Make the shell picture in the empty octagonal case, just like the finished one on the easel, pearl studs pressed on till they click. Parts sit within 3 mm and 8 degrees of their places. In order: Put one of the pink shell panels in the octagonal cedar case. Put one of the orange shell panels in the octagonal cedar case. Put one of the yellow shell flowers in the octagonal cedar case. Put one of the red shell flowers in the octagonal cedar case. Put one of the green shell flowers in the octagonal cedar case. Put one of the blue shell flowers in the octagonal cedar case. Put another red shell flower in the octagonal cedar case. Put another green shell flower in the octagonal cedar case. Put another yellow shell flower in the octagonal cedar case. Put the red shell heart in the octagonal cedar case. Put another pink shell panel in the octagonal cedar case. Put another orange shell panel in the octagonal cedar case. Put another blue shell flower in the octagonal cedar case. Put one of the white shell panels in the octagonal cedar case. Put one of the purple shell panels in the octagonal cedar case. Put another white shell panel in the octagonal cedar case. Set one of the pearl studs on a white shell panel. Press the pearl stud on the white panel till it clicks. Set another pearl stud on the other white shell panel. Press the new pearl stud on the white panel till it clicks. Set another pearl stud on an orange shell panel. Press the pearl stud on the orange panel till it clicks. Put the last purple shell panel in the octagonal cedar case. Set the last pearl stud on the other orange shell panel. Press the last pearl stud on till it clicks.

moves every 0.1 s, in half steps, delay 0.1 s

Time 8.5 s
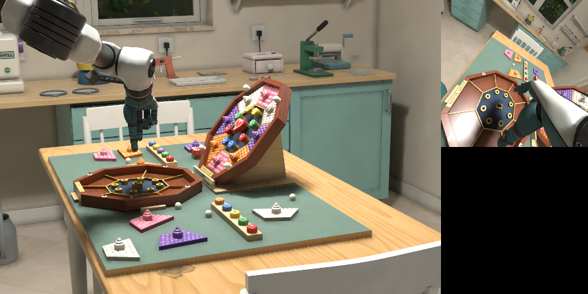C514 R444604675500600500492500600096t515489623i524603625m506604625r490540568l479539560e419529582

R507516461498464500500t500513500i500489500m500488500
R511522449498454500500t500511500i500490500m500488500
R512522443500450500500t500513500i500488500m500488500
R510520441500446500500t500514500i500489500m500488500
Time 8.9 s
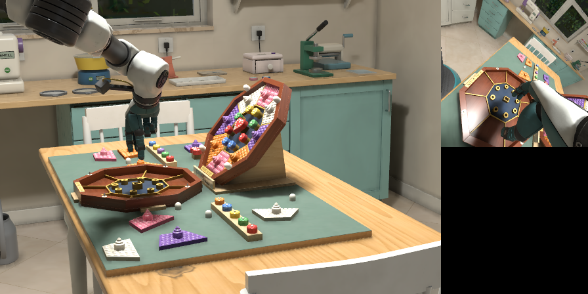C514 R447609665500600499462501593062t515507624i524584626m506586625r490540567l479539560e422523583

R510520441500446500500t500512500i500489500m500488500
R510520441500444500500t500510500i500495500m500489500
R508518439500444500500t500502500i500494500m500495500
R508516439500444500500t500502500m500496500
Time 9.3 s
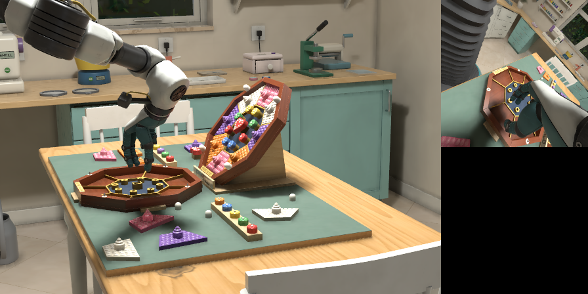C514 R449614652500600500430500571039t515520624i524574626m506573625r490540567l479539560e420531584

R510516439500446500500t500499500i500498500m500499500
R510514439498446500500t501512498i499494499m500493498r500500498l500501498
R512512439498446500500t500502500i500498500m500499500r500500499l501500500
R512510439498444500500t500501500i500501500
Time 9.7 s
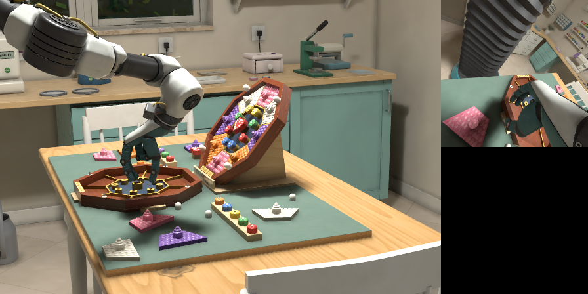C514 R452617639500600501408500540028t516525624i523569625m506569624r490540565l479539559e418539587

R510516439498446500500r500500501l500500501
R510524439498446498500i500502500
R509534451498456498500
R506540467498470498500
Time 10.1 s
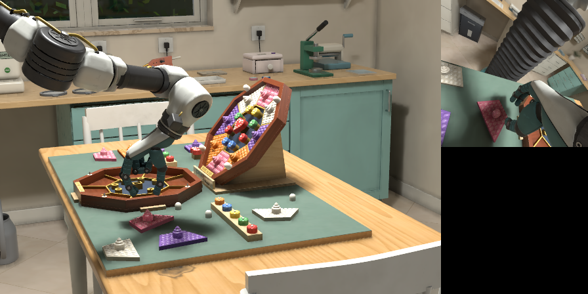C514 R454622628500600501400500508034t515522624i524572625m506571625r490540566l479539560e417544590

R502530484498484500500
R501512496
R500500500498498498500
hold
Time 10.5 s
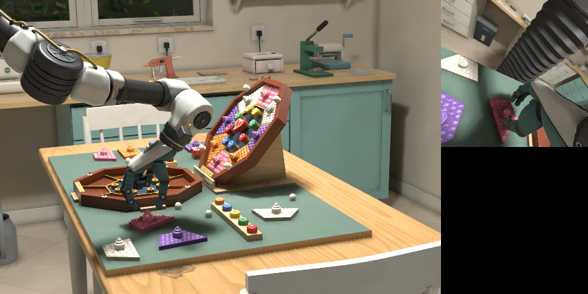C514 R455627625500600500400500497034t515522624i524572625m506571625r490540566l478539560e414551594

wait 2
R498496502
R498494502
R496492501
hold
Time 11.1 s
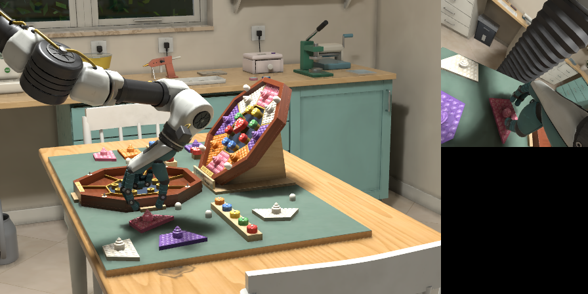C514 R455627625500600500400500497034t515522624i524572625m506571625r490540566l478539560e414550594

hold
hold
R500514502t500505500i500495500m500495500
R499530504
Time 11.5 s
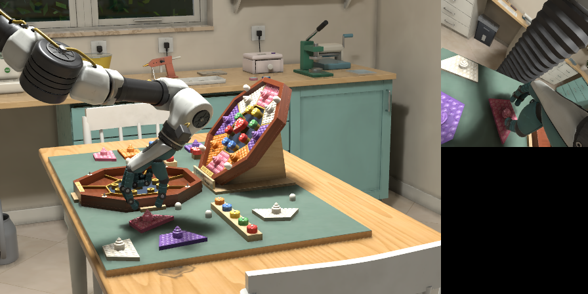C514 R454627625500600500400500497034t515522624i524572625m506571625r490540566l478539560e414550594

R497532504i500495500m500495500
R497520504t500504500i500495500m500495500
R498508502t500504500i500495500m500495500
R498500500500500500500i500495500m500495500
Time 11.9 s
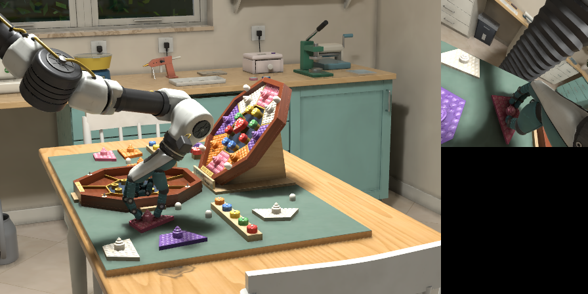C514 R455633626500600500400500497022t515528624i524565626m506564625r490540566l478539560e413556599

Rt500504500i500494500m500495500
Rt500504500i500494500m500495500
Rt499500500i500498500m500499500
Rt500505499i499498499m500498499r500500499l500500499
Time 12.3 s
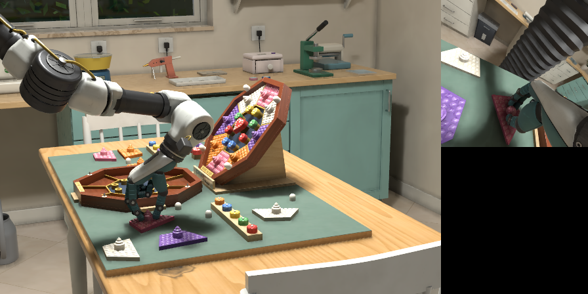C514 R455633625500600500400500497015t515530625i524560626m506560626r490540566l478539560e413556599

Rt501510497i499496498m500496497r500500497l501500497
R498492502t501514496i499494498m500494497
R500464502i499494498r500500497
R497434504500502500500t501513497i499493498m500493498r500500497l501500498
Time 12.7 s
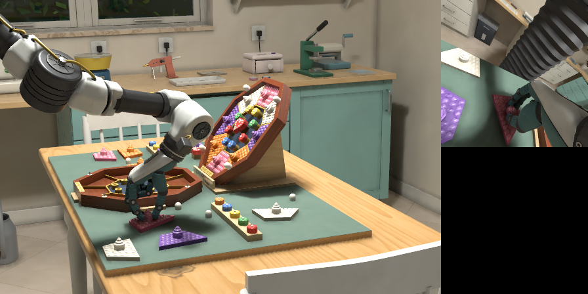C514 R454632626500600500400500497013t515531624i524560626m506559625r490540564l479539557e413555599

R485424518500512500500l500500498
R468438540500524500500t501513496r500500497l500500498
R451462564500538500500r500500497l500500498
R441480579500548500500
